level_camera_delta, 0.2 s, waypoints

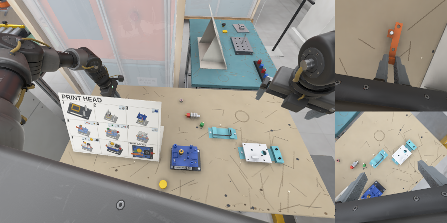R 307 315 242, 31 91 28, 80 -8 -60, 110. L -279 663 544, 24 97 -1, -5 0 -100, 13. Base. Head 14 55. Camera 1575, 0 82 57, 100 0 0

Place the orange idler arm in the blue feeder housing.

R500500499500500500500 L504442496500500500487 B500500500
